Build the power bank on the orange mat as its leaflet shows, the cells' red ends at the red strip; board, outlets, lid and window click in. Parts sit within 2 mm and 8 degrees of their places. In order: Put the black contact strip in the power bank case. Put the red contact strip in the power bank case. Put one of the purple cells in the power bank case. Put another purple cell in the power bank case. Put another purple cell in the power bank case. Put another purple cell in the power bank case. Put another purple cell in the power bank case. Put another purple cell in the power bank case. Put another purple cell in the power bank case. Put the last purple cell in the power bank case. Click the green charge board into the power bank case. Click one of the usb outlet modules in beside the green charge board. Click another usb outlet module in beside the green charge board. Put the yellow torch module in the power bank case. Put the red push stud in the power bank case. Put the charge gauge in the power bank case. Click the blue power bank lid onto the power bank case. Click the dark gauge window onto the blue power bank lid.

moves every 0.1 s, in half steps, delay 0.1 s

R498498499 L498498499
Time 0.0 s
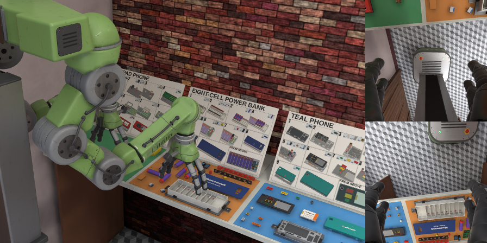C526 R509703553500600500420500560126t518426647i518574647m482574647r482426647e453662505 L443703604500600500580500440126t518574647i518426647m482426647r482574647e378655566

hold
Re504512502 Le500498500
hold
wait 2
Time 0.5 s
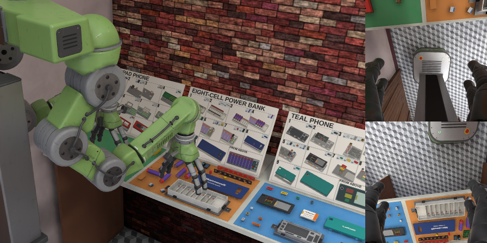C526 R509703553500600500420500560126t518426647i518574647m482574647r482426647e454664505 L443703604500600500580500440126t518574647i518426647m482426647r482574647e378655566

hold
B501500499
B507499496
B516498492
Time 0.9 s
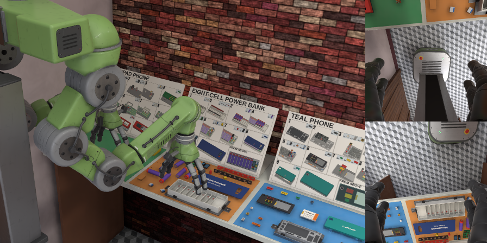C526 R509703553500600500420500561126t518426647i518574647m482574647r482426647e454664506 L443703605500600500580500439126t518574647i518426647m482426647r482574647e379655567

L502502501 B527497486
R506504505 B537497481
B545496476
B551494473
